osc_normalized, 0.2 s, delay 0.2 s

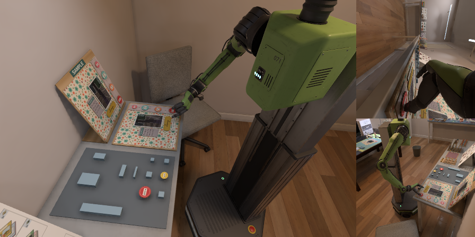R 257 -394 30, 82 -16 -55, 31 93 18, 52, tips 16 2 125, 15 94 125, 6 43 74, -10 41 66. Base. Camera 539 367 761, -27 -67 -69, -94 34 4

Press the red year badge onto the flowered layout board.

[-0.123, -0.040, 0.116, 0.012, -0.002, 0.197, -0.52, -0.058, 0.020, 0.011, 0.000, 0.000, 0.000, 0.000, 0.000, 0.000, 0.000, 0.000, 0.000, 0.000, 0.000, 0.000]
